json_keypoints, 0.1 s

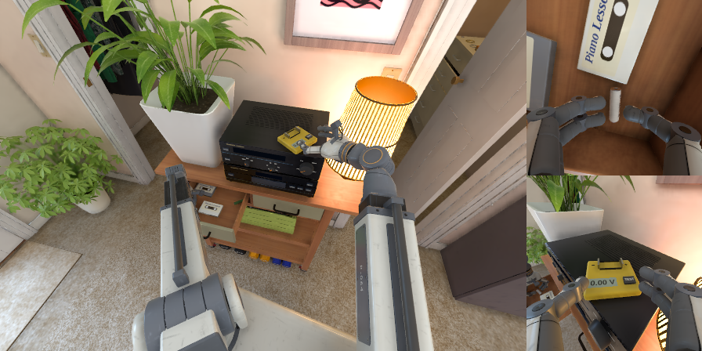R 617 81 425, 60 72 -34, 79 -59 13, 69, tips 0 -44 145, 12 43 146, -12 42 146. L 428 538 16, 0 0 -100, -94 -35 0, 21, tips 0 20 130, 12 -18 131, -12 -18 131. Camera 34 29 882, 61 23 -75, 36 -93 0
{"right": {"points": [545.0, -6.1, 466.6, 581.1, 107.4, 419.7, 652.1, 54.4, 431.1], "thumb": [0.0, -43.9, 145.0], "index": [11.5, 42.5, 146.1], "middle": [-11.5, 42.4, 146.5]}, "left": {"points": [428.8, 537.2, 135.9, 409.0, 530.6, 16.0, 447.5, 544.8, 15.9], "thumb": [0.0, 19.8, 129.6], "index": [11.5, -18.4, 130.8], "middle": [-11.5, -18.4, 130.9]}}

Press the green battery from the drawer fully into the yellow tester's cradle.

{"right": {"points": [544.9, -6.2, 466.6, 581.0, 107.4, 419.6, 652.2, 54.2, 431.1], "thumb": [0.0, -43.7, 145.0], "index": [11.5, 42.3, 146.1], "middle": [-11.5, 42.2, 146.5]}, "left": {"points": [429.7, 534.7, 148.9, 410.4, 526.5, 28.9, 449.9, 541.3, 29.0], "thumb": [0.0, 20.5, 129.7], "index": [11.5, -18.8, 130.5], "middle": [-11.5, -18.8, 130.6]}}
